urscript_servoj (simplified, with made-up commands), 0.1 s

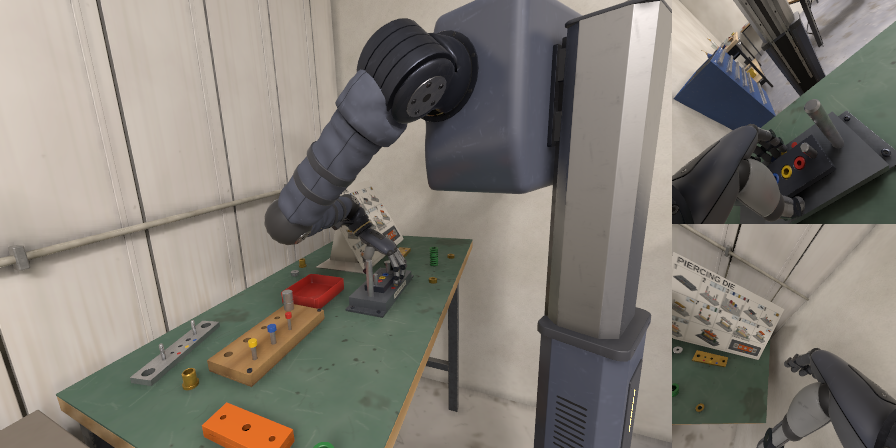R joints 37 126 -39 126 107 -42 15, 378 -448 1212, 0 0 -100, 100 0 0, 96, tips 15 -12 123, 21 106 124, 4 106 125, -13 107 122, -28 104 102. L joints 46 17 -74 86 85 -90 -94, 352 3 864, 0 0 -100, 92 39 0, 66, tips 15 -6 124, 21 -87 126, 4 -87 125, -13 -87 122, -26 -86 110. Torso joints 808. Base. Camera -240 598 1206, 78 -59 -21, -62 -78 -8
right: servoj([0.6529, 2.2031, -0.6728, 2.1942, 1.8614, -0.7250, 0.2620])
right: rq_move(0)
right: set_thumb([0.015, -0.012, 0.123])
right: set_index([0.021, 0.106, 0.124])
right: set_middle([0.004, 0.106, 0.125])
right: set_ring([-0.013, 0.107, 0.122])
right: set_little([-0.028, 0.104, 0.102])
left: servoj([0.7994, 0.2887, -1.2946, 1.4938, 1.4812, -1.5697, -1.6429])
left: rq_move(81)
left: set_thumb([0.015, -0.006, 0.124])
left: set_index([0.021, -0.087, 0.126])
left: set_middle([0.004, -0.087, 0.125])
left: set_ring([-0.013, -0.087, 0.122])
left: set_little([-0.026, -0.086, 0.110])
set_torso([0.808])
set_base([0.000, 0.000, 0.0000])

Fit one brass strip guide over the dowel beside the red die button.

left: servoj([0.8128, 0.2982, -1.2827, 1.5334, 1.4956, -1.5890, -1.6102])
left: rq_move(80)
left: set_thumb([0.015, -0.007, 0.124])
left: set_index([0.021, -0.088, 0.126])
left: set_middle([0.004, -0.087, 0.126])
left: set_little([-0.027, -0.090, 0.108])
